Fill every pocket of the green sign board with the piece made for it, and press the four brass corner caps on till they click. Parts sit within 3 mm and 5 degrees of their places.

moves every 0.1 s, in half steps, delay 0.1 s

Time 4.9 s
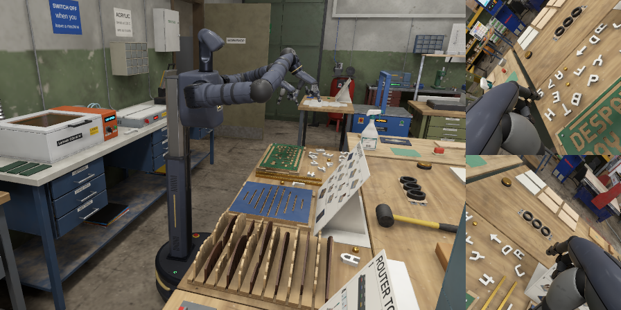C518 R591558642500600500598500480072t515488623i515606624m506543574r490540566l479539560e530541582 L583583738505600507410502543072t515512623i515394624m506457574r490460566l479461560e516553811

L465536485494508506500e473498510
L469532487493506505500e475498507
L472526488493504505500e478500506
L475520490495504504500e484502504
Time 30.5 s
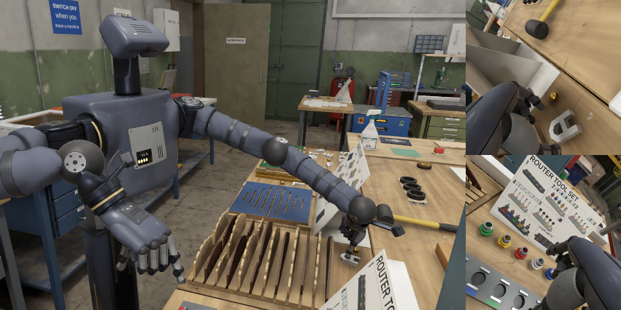C518 R468592370500600500596500472072t515488623i515606624m506543574r490540566l479539560e366553358 L597649472484598512450503413034t515487625i515420625m506456575r490460566l479461560e538579500

L498526499500502500500t500496500i500505500
L498520499t500496500i500505500
L500514500t500496500i500505500
L500510500t500496500i500505500
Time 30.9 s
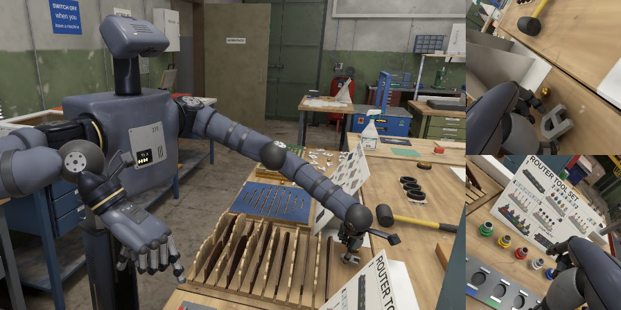C518 R468592370500600500596500472072t515488623i515606624m506543574r490540566l479539560e366553358 L597654472484598512449502414027t515483625i515425625m506456575r490460566l479461560e537581498

Lt500495500i500505500
Lt500495500i500505500
Lt500498500i500502500
Lt500494499i500506499m500500498r500500499l500500499
Lt500491498i501509498m500500497r500500497l501500497
Lm500500497
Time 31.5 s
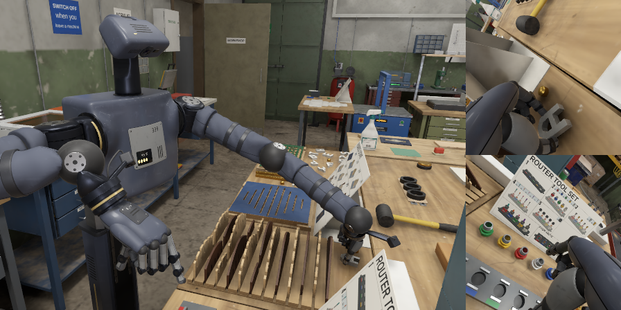C518 R468592370500600500596500472072t515488623i515606624m506543574r490540566l479539560e366553358 L597655472484598512449502414021t515479625i515430626m506456573r490460564l479461558e536582497

Lt500490498i501511498m500500497r500500497l501499497
L500488500m500500497r500500497l501500497
L500474500500504500500t501490498i501510498m500500497r500500497l500500498
L500452500500514500500m500500497r500500497l500500498
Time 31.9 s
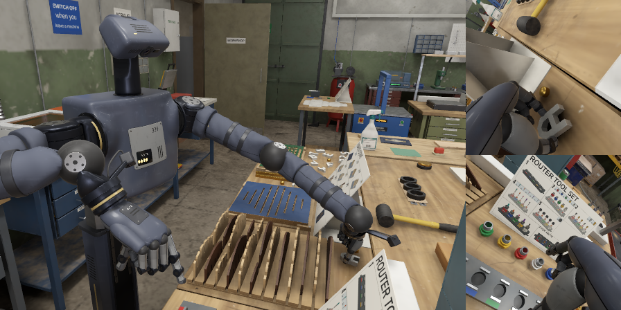C518 R468592370500600500596500472072t515488623i515606624m506543574r490540566l479539560e366553358 L597653472484598513448502415020t515478624i515430626m506456569r490460560l479461555e537581500

L496434502500528500500
L488424505497542501500m500500497r500499498l500499498e535452592
L479424509499550502500
L471424511499554502500m500500497r500499498l500499498
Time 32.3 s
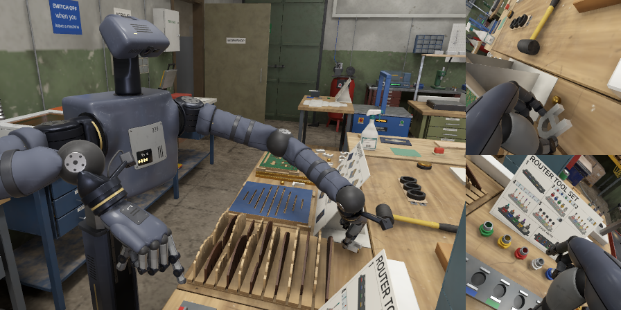C518 R468592370500600500596500472072t515488623i515606624m506543574r490540566l479539560e366553358 L595637473489598516426502433020t515478624i515430626m506456566r491460558l479460553e544572518

L454424515499560502500
L440422521499566502500
L427424527499572502500m500499499r499499499l500499499e492452613
L415428532499576502500e481456618
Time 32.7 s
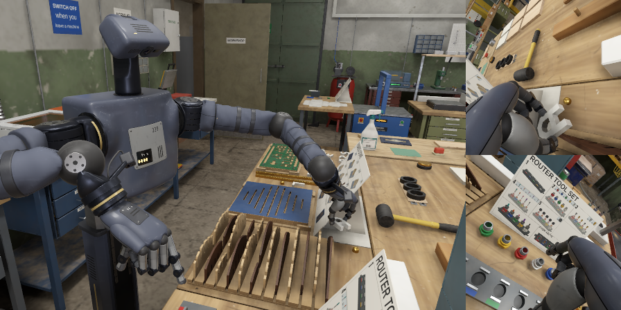C518 R468592370500600500596500472072t515488623i515606624m506543574r490540566l479539560e366554358 L583621478497598519403502476020t515478624i515430626m506456564r490459556l478459551e545562541

L408430535501578503500e470460616
L409428533501578503500r500498500
L409430533501578503500
L411430534501578503500
